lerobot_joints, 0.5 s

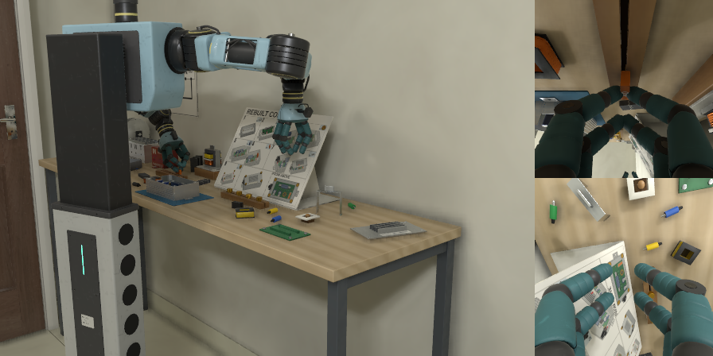R joints 100 105 -112 135 80 -83 -120, 303 -377 181, 0 0 -100, -87 49 0, 22, tips 19 -19 131, 19 19 131, -19 19 131, -19 -19 131. L joints 75 43 -111 73 -49 57 -12, 466 169 52, -20 -55 -81, 94 -35 0, 2, tips 18 10 129, 19 -8 130, -19 -5 130, -19 4 130. Torso joints 814. Base. Camera -1197 -1167 461, 84 49 -21, 50 -86 -1
{"right_j1.pos": 99.6, "right_j2.pos": 104.8, "right_j3.pos": -111.6, "right_j4.pos": 134.6, "right_j5.pos": 79.6, "right_j6.pos": -82.9, "right_j7.pos": -120.0, "right_grip.pos": 20, "right_thumb_x.pos": 18.8, "right_thumb_y.pos": -19.3, "right_thumb_z.pos": 130.7, "right_index_x.pos": 18.6, "right_index_y.pos": 18.8, "right_index_z.pos": 130.9, "right_middle_x.pos": -18.6, "right_middle_y.pos": 19.3, "right_middle_z.pos": 131.5, "right_ring_x.pos": -18.6, "right_ring_y.pos": -19.4, "right_ring_z.pos": 131.4, "left_j1.pos": 75.0, "left_j2.pos": 43.1, "left_j3.pos": -110.6, "left_j4.pos": 72.9, "left_j5.pos": -49.0, "left_j6.pos": 57.1, "left_j7.pos": -12.0, "left_grip.pos": 2, "left_thumb_x.pos": 18.2, "left_thumb_y.pos": 10.0, "left_thumb_z.pos": 129.4, "left_index_x.pos": 18.6, "left_index_y.pos": -8.0, "left_index_z.pos": 130.2, "left_middle_x.pos": -18.6, "left_middle_y.pos": -5.2, "left_middle_z.pos": 129.9, "left_ring_x.pos": -18.6, "left_ring_y.pos": 3.9, "left_ring_z.pos": 130.5, "t1.pos": 814.0, "forward.pos": 0.0, "left.pos": 0.0, "turn_left.pos": 0.0}

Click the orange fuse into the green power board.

{"right_j1.pos": 99.6, "right_j2.pos": 104.8, "right_j3.pos": -111.6, "right_j4.pos": 134.6, "right_j5.pos": 79.6, "right_j6.pos": -82.9, "right_j7.pos": -120.0, "right_grip.pos": 19, "right_thumb_x.pos": 18.8, "right_thumb_y.pos": -19.4, "right_thumb_z.pos": 130.6, "right_index_x.pos": 18.6, "right_index_y.pos": 18.8, "right_index_z.pos": 130.9, "right_middle_x.pos": -18.6, "right_middle_y.pos": 20.0, "right_middle_z.pos": 131.4, "right_ring_x.pos": -18.6, "right_ring_y.pos": -20.2, "right_ring_z.pos": 131.3, "left_j1.pos": 80.0, "left_j2.pos": 46.8, "left_j3.pos": -110.5, "left_j4.pos": 79.4, "left_j5.pos": -50.4, "left_j6.pos": 59.1, "left_j7.pos": -7.3, "left_grip.pos": 0, "left_thumb_x.pos": 19.1, "left_thumb_y.pos": -16.9, "left_thumb_z.pos": 112.4, "left_index_x.pos": 18.6, "left_index_y.pos": 31.4, "left_index_z.pos": 97.4, "left_middle_x.pos": -18.6, "left_middle_y.pos": 32.8, "left_middle_z.pos": 96.5, "left_ring_x.pos": -18.6, "left_ring_y.pos": -35.3, "left_ring_z.pos": 94.9, "t1.pos": 814.0, "forward.pos": -0.1, "left.pos": 0.0, "turn_left.pos": 0.0}
